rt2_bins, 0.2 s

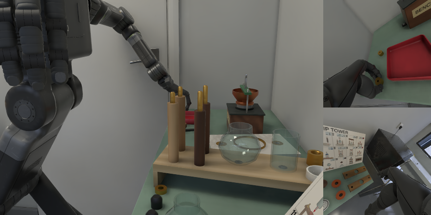R 286 -500 349, 0 0 -100, 50 -87 0, 96, tips 15 -12 123, 21 106 124, 4 106 125, -13 107 122, -28 104 102. L 333 496 17, 2 6 -100, -90 -42 -4, 16, tips 15 -31 124, 24 -61 125, 6 -63 125, -10 -43 56, -22 -42 51. Base. Camera 440 -759 377, -15 95 -26, 99 15 -3

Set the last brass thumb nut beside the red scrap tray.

0 128 128 128 128 128 128 0 128 128 128 128 128 128 128 128 128 128 128 128 128 128 128 129 127 128 128 128 128 251 128 128 128 128 129 128 128 129 128 128 128 128 128 128 128 128 128 128
